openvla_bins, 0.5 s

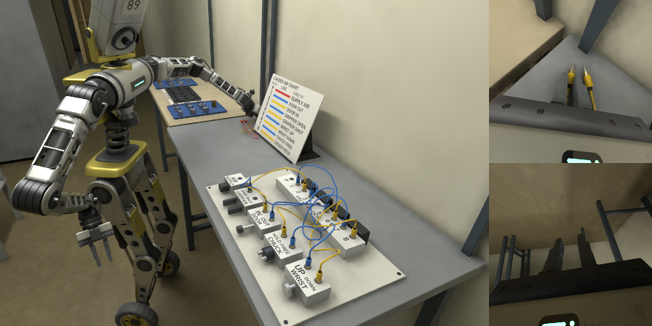R -483 336 1011, 33 94 -2, 82 -28 49, 26. L 85 -274 1712, 45 29 84, 79 30 -53, 11. Base. Camera 1491, 0 -87 -49

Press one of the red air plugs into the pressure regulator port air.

128 128 128 128 128 128 59 126 104 112 128 128 128 1 128 128 128
